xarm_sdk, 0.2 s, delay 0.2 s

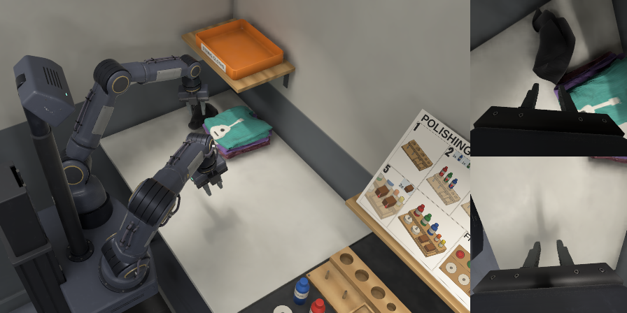R 403 -130 158, 21 0 -98, 98 1 21, 32. L 574 271 111, 13 1 -99, 82 -57 10, 39. Base. Camera -160 -1043 1404, 40 57 -72, 83 -55 3
right.set_servo_cartesian([403.0, -129.9, 157.6, 167.6, 0.2, 90.4])
right.set_gripper_position(251)
left.set_servo_cartesian([574.3, 270.6, 111.0, 174.3, -4.4, 55.8])
left.set_gripper_position(302)
base.move(0.0, 0.0, 0.0)

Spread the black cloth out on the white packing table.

right.set_servo_cartesian([403.1, -129.8, 157.5, 167.7, 0.2, 90.4])
left.set_servo_cartesian([585.6, 268.8, 97.6, 174.0, 1.9, 73.2])
left.set_gripper_position(325)
base.move(0.1, 0.2, 0.0)
